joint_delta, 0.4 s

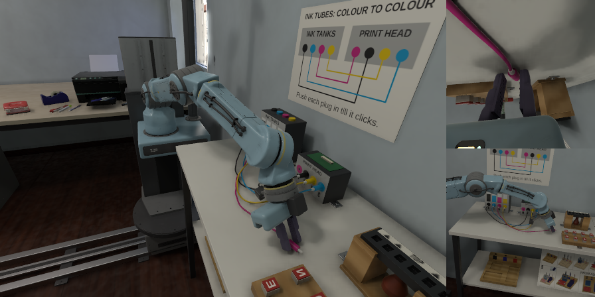R joints -10 69 13 42 -26 47 -10, 840 199 18, 47 15 -87, -30 95 1, 23. Torso joints 438. Camera 1091 -53 388, -84 30 -46, 33 94 2

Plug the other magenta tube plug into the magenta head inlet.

R499506500493499496496500
